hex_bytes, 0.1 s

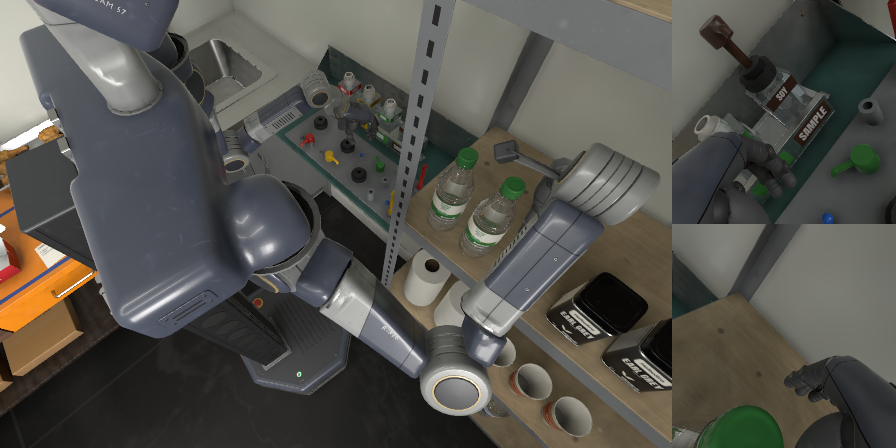R 314 514 309, 0 100 0, 58 0 81, 96, tips 15 -12 123, 21 106 124, 4 106 125, -13 107 122, -28 104 102. L 25 759 715, 0 100 0, -93 0 -37, 38, tips 15 -20 124, 24 -73 126, 6 -73 125, -10 -40 66, -21 -39 60. Base. Camera 1744, -6 87 49, 100 7 0

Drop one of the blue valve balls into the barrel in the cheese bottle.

80080080080080080000080080080080080080080080080080080080080080080082780F8448017FC7F799E800800800800800800800800800800800800800800800800800800
